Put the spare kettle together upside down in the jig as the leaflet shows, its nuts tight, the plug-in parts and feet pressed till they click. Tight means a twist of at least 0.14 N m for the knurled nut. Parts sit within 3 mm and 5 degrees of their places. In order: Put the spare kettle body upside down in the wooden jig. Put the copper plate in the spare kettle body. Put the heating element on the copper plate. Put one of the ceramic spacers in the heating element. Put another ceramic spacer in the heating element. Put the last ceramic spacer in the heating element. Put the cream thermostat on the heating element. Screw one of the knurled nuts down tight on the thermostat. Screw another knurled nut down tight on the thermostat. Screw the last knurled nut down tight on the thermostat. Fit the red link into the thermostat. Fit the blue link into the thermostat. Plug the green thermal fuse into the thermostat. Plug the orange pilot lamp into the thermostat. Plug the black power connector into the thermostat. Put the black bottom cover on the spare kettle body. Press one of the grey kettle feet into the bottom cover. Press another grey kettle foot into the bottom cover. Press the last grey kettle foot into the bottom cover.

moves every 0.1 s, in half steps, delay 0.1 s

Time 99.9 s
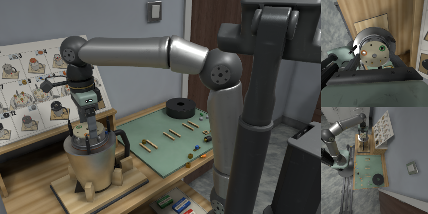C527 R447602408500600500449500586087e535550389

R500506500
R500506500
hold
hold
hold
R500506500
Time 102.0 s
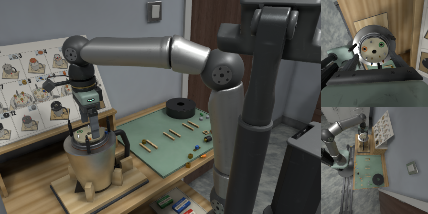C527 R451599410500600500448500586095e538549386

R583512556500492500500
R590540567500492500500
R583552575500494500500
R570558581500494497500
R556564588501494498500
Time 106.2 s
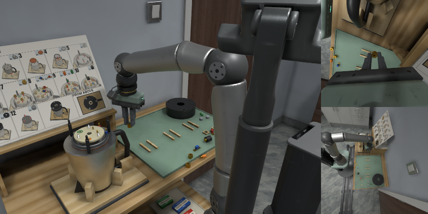C527 R467617446500600500402500520017e540550393

R442420423500434500500
R442422423499432502500
R442426423497432500500
R442430423500432500500
R445448426500436500500
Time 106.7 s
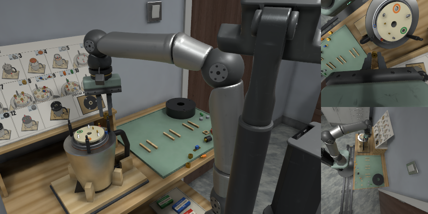C527 R451596424500600501411500455017e536550393

R451474434500442500500
R466500454500458500500
R484520478499482502500
R495524496499496502500
R500514500
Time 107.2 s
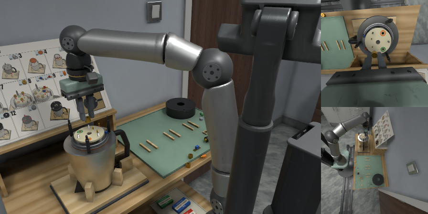C527 R445598416500600500425500434017e532551396

hold
hold
hold
R499504502
R499508502
R499510502
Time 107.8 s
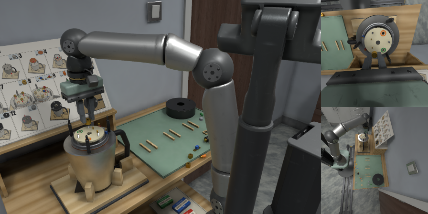C527 R444599416500600500425500434017e532551396

R500510500
R500512500
R500510500
R500506500
hold
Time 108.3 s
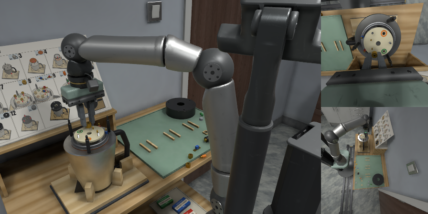C527 R444601416500600500424500434017e532551395

hold
R501502498498546499500
R501500498498594499500
R500500500500608500500
R500500500500608500500
R500500500500608500500
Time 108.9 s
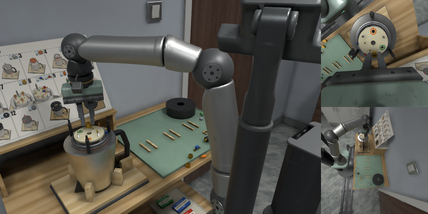C527 R444601416500600500400500505017e532551394

R500500500500608500500
R500500500500608500500
R500500500500608500500
R500500500500610500500
R500500500500610500500
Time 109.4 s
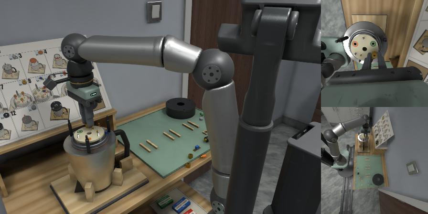C527 R445601416500600500455500589017e532551392

R500500500500608500500
R500500500500608500500
R500500500500608500500
R500500500500608500500
R500500500500608500500
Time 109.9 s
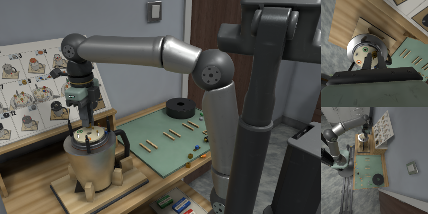C527 R445602416500600500545500589017e531551391

R502500501500608500500
R502500501500608500500
R502500501500608500500
R500500500500610500500
R500500500500610500500
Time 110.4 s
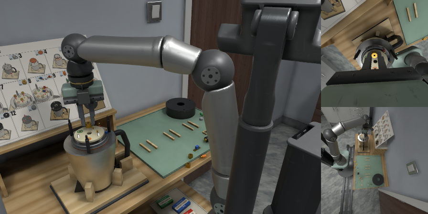C527 R445602416500600500600500506017e531551390

R500500500500608500500
R500500500500608500500
R500500500500608500500
R500500500500608500500
R500500500500608500500
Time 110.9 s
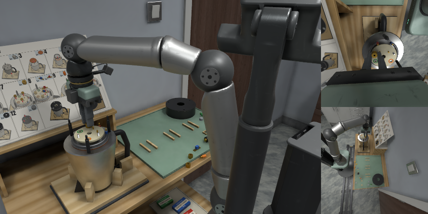C527 R444602416500600500555500416017e531551389

R500500500500600500500
R500500500500562500500
R500500500500522500500
hold
hold
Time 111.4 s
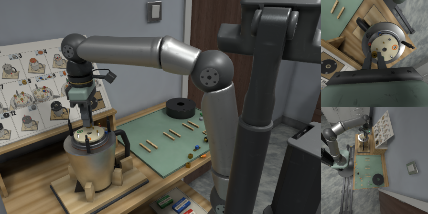C527 R444602416500600500498500400017e530551389

R500500500500450500510
R500500500500402500506
R500500500500388500500
R500500500500386500500
R502500501500386500500
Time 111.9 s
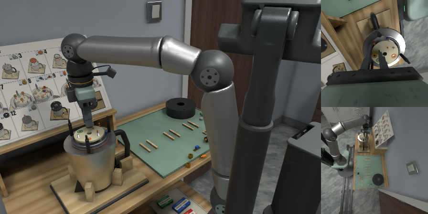C527 R444602416500600500563500422023e531551389

R500500500500386500500
R500498500500386500500
R500500500500386500500
R500500500500386500500e502500513
R500500500500386500500
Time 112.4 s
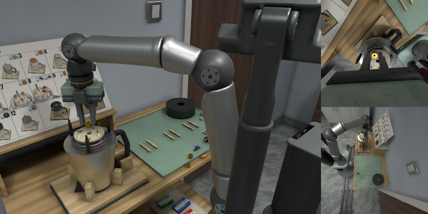C527 R444601416500600500595500532023e531551391

R502500501500386500500
R500500497500386500500
R500500500500386500500
R500500500500386500500
R500500500500386500500
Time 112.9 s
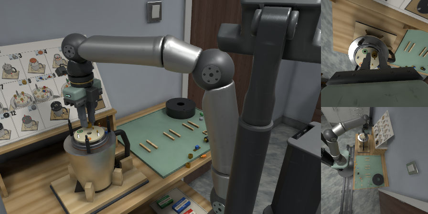C527 R445601416500600500525500597023e532551392

R499500502500386500500
R500500500500386500500
R500500500500386500500
R500500500500386500500
R500500500500386500500
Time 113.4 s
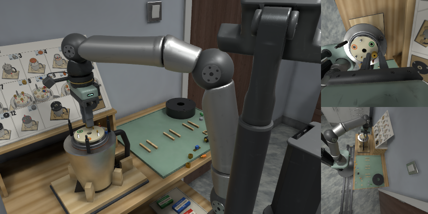C527 R444601416500600500425500567023e532551394

R501500498500386500500
R500500500500386500500
R500500500500386500500
R500500500500386500500
R500502500500386500500
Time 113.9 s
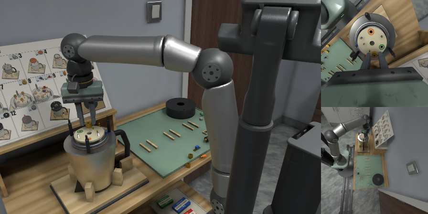C527 R445601416501600500407500463023e532551395

R500502500500394500500
R500500500499436502500
R500500500499478502500
hold
hold
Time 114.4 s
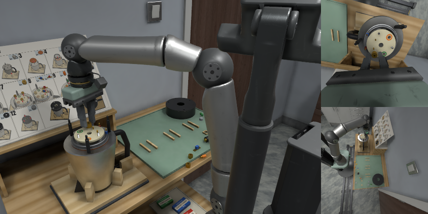C527 R445602416500600500446500416023e532551396

R500500500500550500477
R500500500501600498500
R500500500501614498500
R500500500500612500500
R500500500500614500500
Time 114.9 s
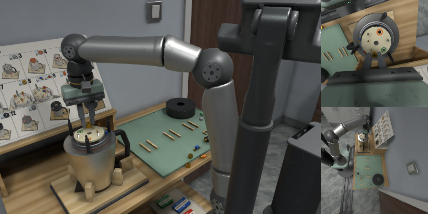C527 R445602416500600500404500471017e532551394

R500500500500614500500
R500500500500614500500
R500500500501614498500
R500500500501614498500
R500500500500614500500
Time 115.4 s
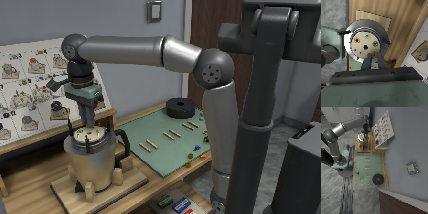C527 R445602416500600500431500572017e531551393

R499500502500614500500
R499500502500614500500
R499500502500614500500
R500500500502614501500
R500500500500614500500
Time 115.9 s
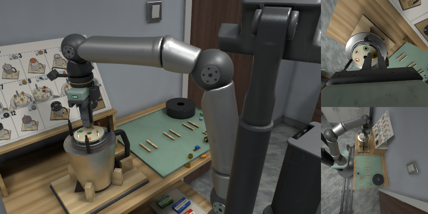C527 R445602416500600500543500590017e531551391

R499500502500616500500
R499500502500614500500
R500500503500614500500
R500500500500614500500
R500500500501614498500
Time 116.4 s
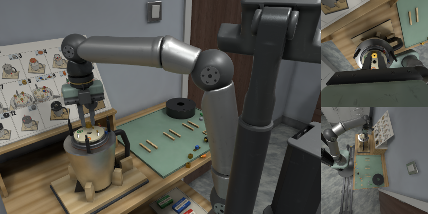C527 R445602416500600499599500513017e531551390

R499500502501614498500
R500500503500614500500
R502500501500614500500
R500500500501616498500
R500500500501614498500
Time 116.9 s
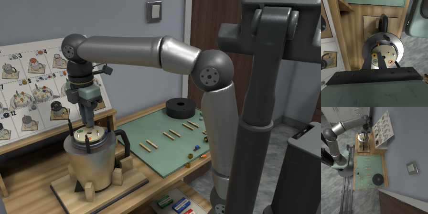C527 R445602416500600500557500418017e530551389

R502500501500606500500
R502500501500566500500
R500500500
hold
hold
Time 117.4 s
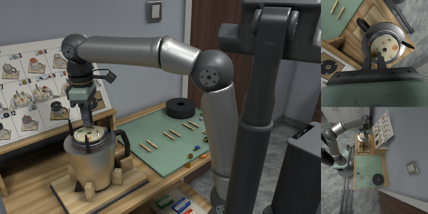C527 R444602416500600500498500400017e530551389

R500500500500452500510
R500498500500402500506
R500498500500386500500
R502500501500386500500
R500500500500386500500
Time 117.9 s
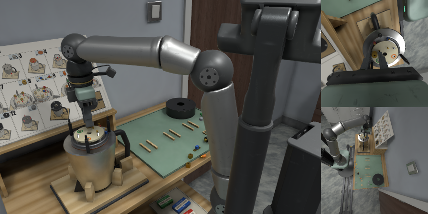C527 R445602416500600500563500422023e530551389

R500500500500386500500e504500511
R500500500500386500500
R500500503500388500500
R498500499500386500500
R500500500498386499500
